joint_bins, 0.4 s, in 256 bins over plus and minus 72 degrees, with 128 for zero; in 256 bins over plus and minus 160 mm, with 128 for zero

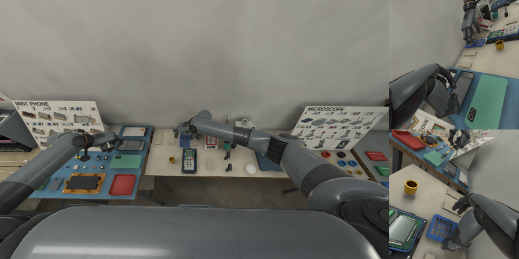R joints 47 23 -72 77 67 -39 -23, 536 73 68, 2 1 -100, 21 98 1, 76, tips 17 0 124, 28 93 124, 6 93 125, -13 40 66. L joints -24 65 1 112 79 -44 -32, 424 418 140, 1 -1 -100, -82 57 -1, 2, tips 18 -33 108, 25 -60 109, 6 -44 75, -13 -40 67. Torso joints 775. Base. Camera 122 1 757, 56 1 -83, 2 -100 0

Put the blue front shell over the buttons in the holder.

138 107 133 81 168 117 68 202 128 128 128 128 128 128 128 128 128 128 128 128 128 128 128 128 127 128 128 7 128 128 128 128 128 128 128 128 128 128 128 128 129 128 128 128
